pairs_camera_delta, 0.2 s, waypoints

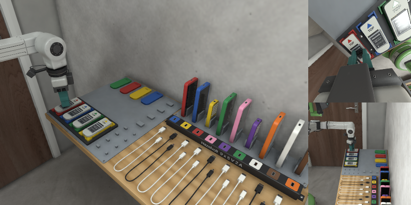R -345 -4 870, -2 82 58, 35 55 -76, 20. Base. Camera 544, 2 -82 -58

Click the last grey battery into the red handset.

position x=+0 y=+0 z=+0 rotation rx=+0.5 ry=-20.4 rz=-14.4 grip=+1 | base forward=+0 left=+0 turn_left=+0.0
